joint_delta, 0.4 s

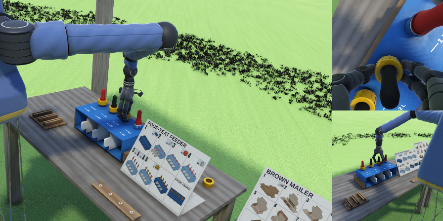R joints 96 33 -121 96 -62 2 -46, 780 -203 186, 0 0 -100, -95 -33 0, 49, tips 0 -36 176, 15 36 178, -15 35 178. Torso joints 887. Base. Camera -664 -1280 1093, 79 45 -43, 55 -83 14

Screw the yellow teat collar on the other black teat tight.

R465515561492454478934485t500514496i500488497m500490497 T498 B500500500
